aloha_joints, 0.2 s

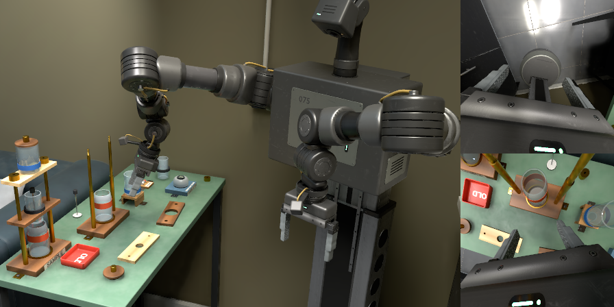R joints 106 18 123 130 56 -34 -16, 341 -554 136, 32 -24 -92, -59 -81 1, 76. L joints 110 18 -104 136 -71 7 -153, 364 128 235, 0 0 -100, 0 -100 0, 110. Torso joints 749. Base. Camera 1233 665 853, -69 -62 -37, -68 73 3
[1.913, 0.313, -1.821, 2.379, -1.238, 0.124, -2.665, 1.00, 1.850, 0.312, 2.154, 2.275, 0.980, -0.591, -0.278, 0.69, 0.749, 0.000, 0.000, 0.000]

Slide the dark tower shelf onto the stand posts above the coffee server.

[1.912, 0.311, -1.822, 2.377, -1.239, 0.124, -2.666, 1.00, 1.859, 0.418, 2.149, 2.268, 1.050, -0.465, -0.657, 0.69, 0.749, 0.000, 0.000, 0.000]
